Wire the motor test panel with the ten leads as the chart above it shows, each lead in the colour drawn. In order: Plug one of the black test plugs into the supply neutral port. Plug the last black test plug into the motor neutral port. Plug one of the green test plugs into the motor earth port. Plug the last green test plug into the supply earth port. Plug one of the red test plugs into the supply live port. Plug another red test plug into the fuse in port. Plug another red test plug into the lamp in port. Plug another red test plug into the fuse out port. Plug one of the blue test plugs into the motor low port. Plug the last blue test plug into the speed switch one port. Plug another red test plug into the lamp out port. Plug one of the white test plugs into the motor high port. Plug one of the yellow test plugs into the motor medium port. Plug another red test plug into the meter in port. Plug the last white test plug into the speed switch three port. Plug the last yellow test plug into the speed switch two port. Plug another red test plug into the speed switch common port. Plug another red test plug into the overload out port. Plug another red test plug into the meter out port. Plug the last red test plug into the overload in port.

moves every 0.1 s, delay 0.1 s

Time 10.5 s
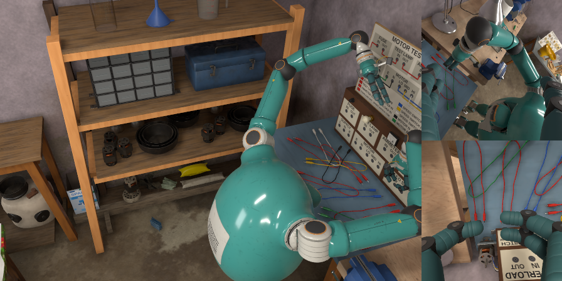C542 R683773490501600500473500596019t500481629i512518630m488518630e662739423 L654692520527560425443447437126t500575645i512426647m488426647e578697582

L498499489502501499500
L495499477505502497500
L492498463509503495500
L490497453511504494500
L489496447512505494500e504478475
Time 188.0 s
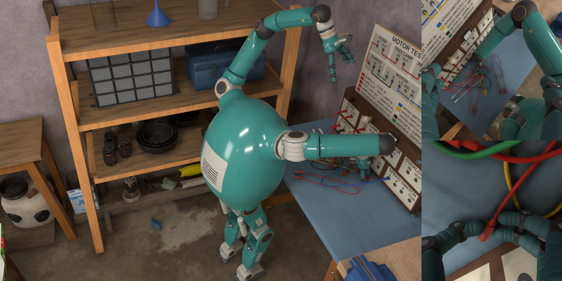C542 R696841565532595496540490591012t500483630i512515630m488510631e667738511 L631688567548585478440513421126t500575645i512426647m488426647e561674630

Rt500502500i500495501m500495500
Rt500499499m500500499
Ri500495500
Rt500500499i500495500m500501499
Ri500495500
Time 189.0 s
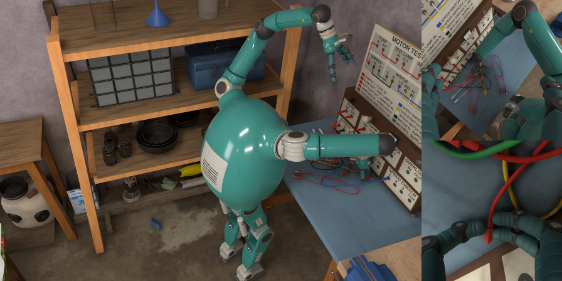C542 R696841565532595496540491591004t500486629i512508629m488508631e667738510 L631688567548585478440513421126t500575645i512426647m488426647e561674630

R500467500t500515490i500490495m500486492
R499481500t500512493i500492497m500489494
Ri500492496
hold
hold
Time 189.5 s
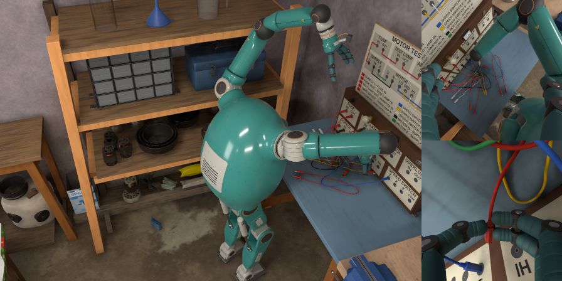C542 R696831565532595496540491591004t500486630i512508630m488508631e666733507 L631688567548585478440513421126t500575645i512426647m488426647e561674630

hold
R499491499
R497480499
R496468499e494481491
R495460498e492478487
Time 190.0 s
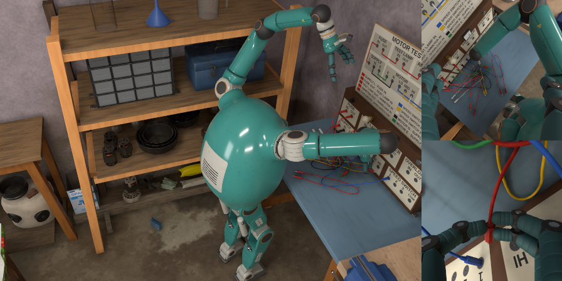C542 R695826565532595496540491591004t500487630i512508630m488508631e664729505 L631688567548585478440513421126t500575645i512426647m488426647e561674630

R493454497503496498500e488478476
R493451497508491496500e483480464
R492450496514485493500t500513492i500491495m500488493e476486451
R491451498518481492500t500515491i500489494m500486492
R488456508521478493500t500513492i500491495m500487493
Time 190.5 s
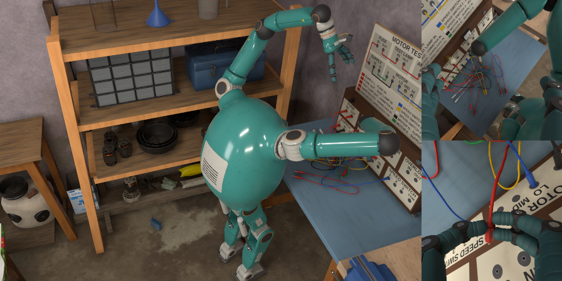C542 R691800564538591516524474594004t500487630i512508630m488508631e653720483 L631688567548585478440513421126t500575645i512426647m488426647e561674630

R485464519522477495500t500515491i500489494m500486492
R482476531523477497500t500516489i500488492m500485490
R481490539523478498500t500517488i500487492m500484490
R486502538520481500500
R492509533517483502500
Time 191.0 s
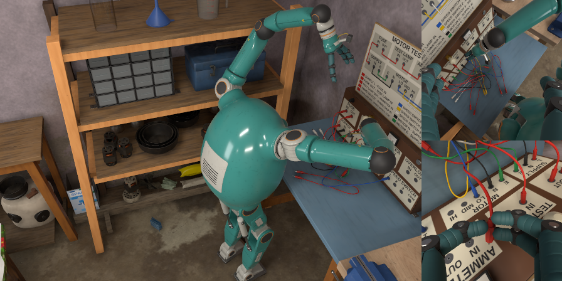C542 R683786577531574560488441580004t500487630i512508630m488508632e647723472 L631688567548585478440513421126t500575645i512426647m488426647e561675630

R497513529515484503500
R505517523513488503500
R513520516509492502500
R515520511507494501500t500516490i500488493m500485491
R512517507504496501500t500514491i500490494m500487492
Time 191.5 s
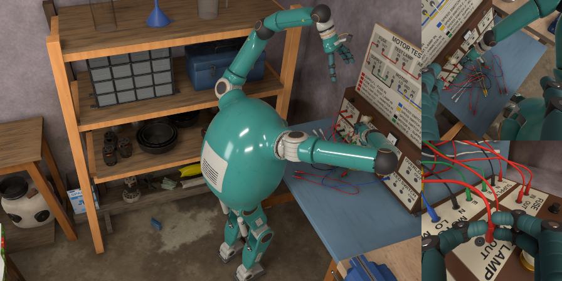C542 R684794592509557582473422557004t500487630i512507630m488508632e656735479 L631688567548585478440513421126t500575645i512426647m488426647e561675630

R509513504t500513492i500491495
R505507502
hold
R500500500
hold
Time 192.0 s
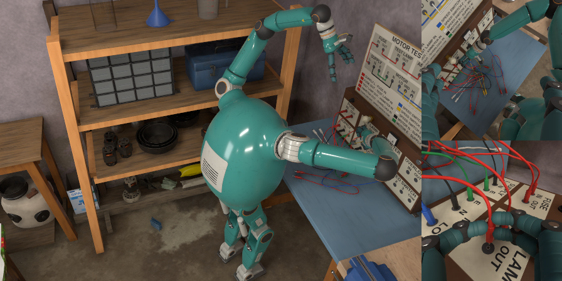C542 R687798593507555583472421554004t500487630i512508631m488508632e657739480 L631688567548585478440513421126t500575645i512426647m488426647e561674630

R501500500
R502500499501499501500
R504499498501498502500
R505500499500498502500
R507499502
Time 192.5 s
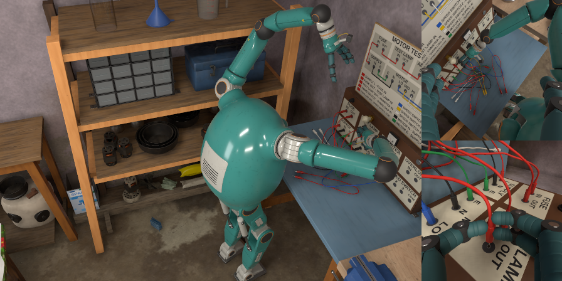C542 R688798593505554584472420553004t500487630i512508631m488508632e657741479 L631688567548585478440513421126t500575645i512426647m488426647e561675630

R507500503
R508500503
Rt500514491i500489494m500486492
Rt500516490i500488493m500485491
Rt500517488i500487492m500484490
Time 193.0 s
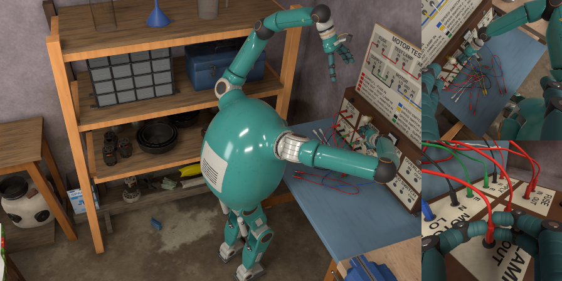C542 R691798594504555584473420553004t500487630i512508631m488508632e658743481 L631688567548585478440513421126t500575645i512426647m488426647e561674630

Rt500518488
hold
hold
R504499501
R505499501
hold
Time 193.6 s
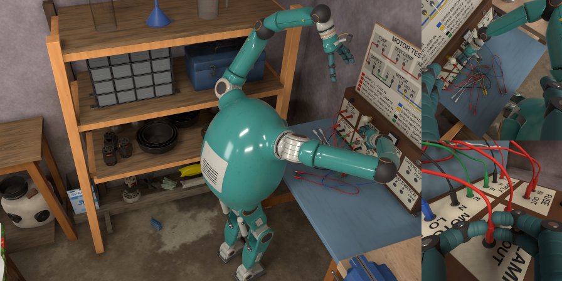C542 R691798594504555584473420553004t500487630i512507631m488508632e658743481 L631688567548585478440513421126t500575645i512426647m488426647e561675630

hold
R501501500500500500500
hold
hold
hold
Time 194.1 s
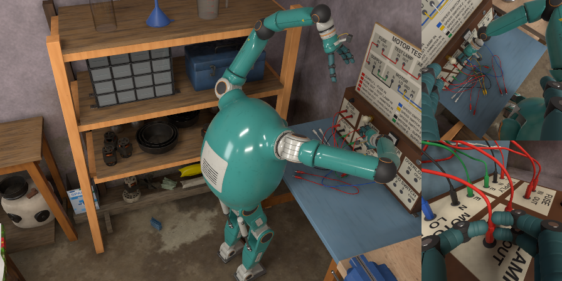C542 R691798593504555584472420553004t500487630i512507631m488508632e658743481 L631688567548585478440513421126t500575645i512426647m488426647e561674630

hold
R500500500
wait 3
Rt500517488
Rt500511492i500494495m500491493
Rt500500498i500504498m500502497
Rt500494501i500510500m500509499
Rt500493501i500509500m500509499
Rt500494500i500507501
Rt500498499i500503500m500503500
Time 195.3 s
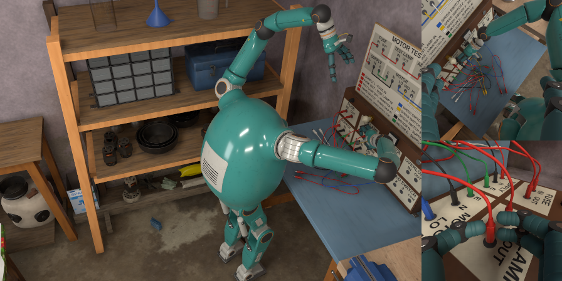C542 R691798593504555584473420554017t500482630i512516630m488516630e658743481 L631688567548585478440513421126t500575645i512426647m488426647e561674630

Rt500500499
R501500500500499501500t500501500
R504500501499498506500i500499500
R505500501498497509500
R504501501499497506500
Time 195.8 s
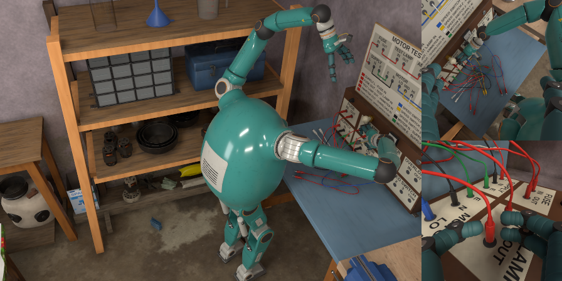C542 R692798594499556583476419554019t500481630i512518630m488518630e659745483 L631688567548585478440513421126t500575645i512426647m488426647e561674630

R501500500
R499500500500500500500
R500499500
hold
hold
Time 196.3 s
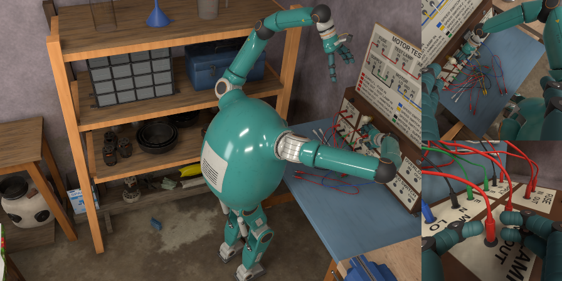C542 R693799594496556583478419554019t500481630i512517630m488518630e660745483 L631688567548585478440513421126t500575645i512426647m488426647e561674630

R500501500
R500502500
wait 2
Rt500502500i500499500m500499500
Rt500505500i500495500m500495500
hold
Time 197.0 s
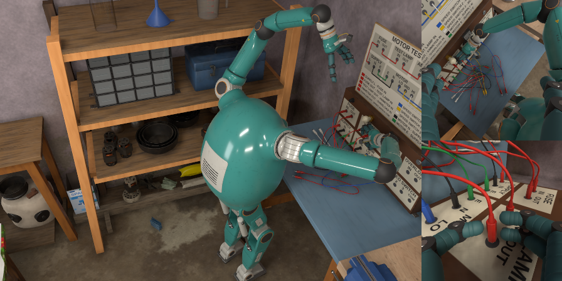C542 R693799594496556583478419554017t500482630i512517630m488517630e660746483 L631688567548585478440513421126t500575645i512426647m488426647e561675630

Rt500504500i500495500m500495500
Rt500503500i500495500m500495500
Rt500501500i500495500m500495500
Rt500500499i500499500m500499500
Rt500506495i500496497m500495497
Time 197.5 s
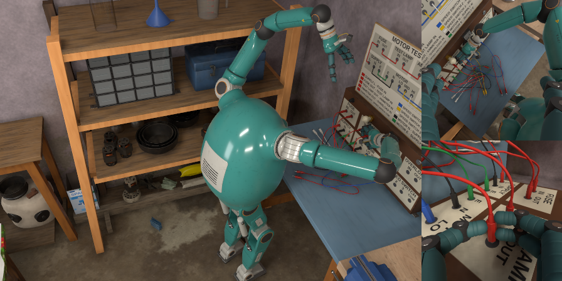C542 R693799594496556583478419554007t500486630i512510631m488511631e660746483 L631688567548585478440513421126t500575645i512426647m488426647e561674630

Rt500512491i500491494m500491494
Rt500515490i500488492m500488492
Rt500515491i500488493m500487492
hold
Rm500486492
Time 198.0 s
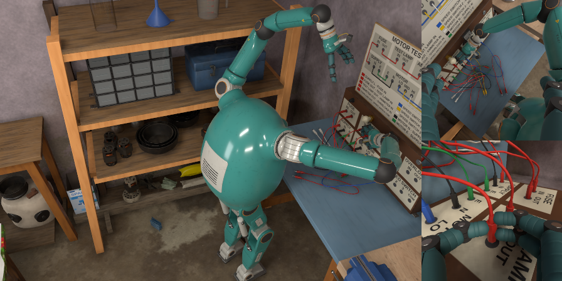C542 R693799594496556583478419554005t500488628i512510630m488511631e660746483 L631688567548585478440513421126t500575645i512426647m488426647e561675630

Ri500487493
Rt500515490
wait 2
R501499500
R504499500
R508499502
R511499503
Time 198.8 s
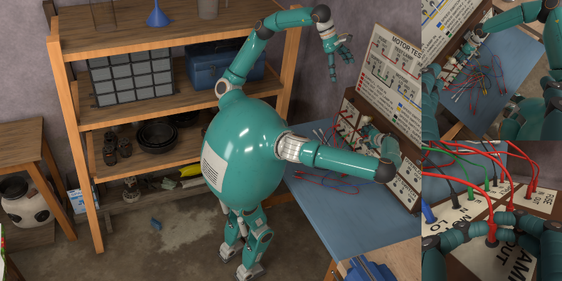C542 R693799594495556582478419554004t500489629i512510630m488511631e660746484 L631688567548585478440513421126t500575645i512426647m488426647e561675630

R513499503
R515499503
R513499503
R513499503
hold
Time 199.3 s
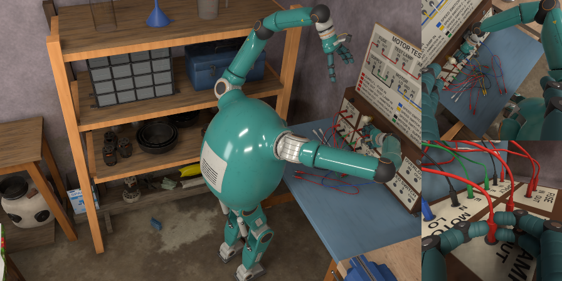C542 R694799594494557582477419554004t500488629i512510630m488510631e661747485 L630688566548585478440513421126t500575645i512426647m488426647e561674630

R509499502
R504499500
R503499500
R503499500
hold
